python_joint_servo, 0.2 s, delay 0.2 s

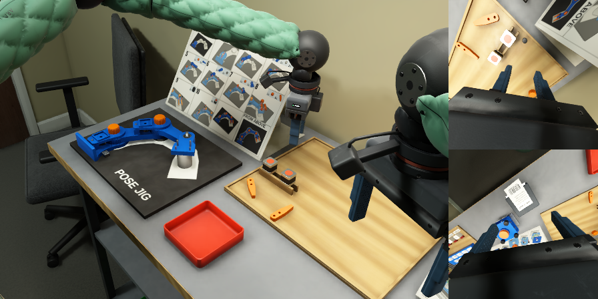R joints 112 71 -86 131 -69 103 -99, 526 -332 299, 0 0 -100, 32 95 0, 110. L joints 108 25 -114 88 108 -75 -8, 858 50 119, -1 0 -100, 91 42 -1, 47. Torso joints 608. Base. Camera 160 -435 663, 56 59 -58, 73 -68 1
right.servo_j([1.947, 1.244, -1.508, 2.295, -1.205, 1.799, -1.724])
right.gripper.move(0.110)
left.servo_j([1.893, 0.435, -1.997, 1.532, 1.882, -1.307, -0.139])
left.gripper.move(0.047)
torso.move(0.608)
base.move(0.000, 0.000, 0.000)

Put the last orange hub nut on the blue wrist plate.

right.servo_j([1.948, 1.243, -1.507, 2.297, -1.203, 1.799, -1.721])
left.servo_j([1.840, 0.229, -2.014, 1.203, 1.954, -1.318, 0.255])
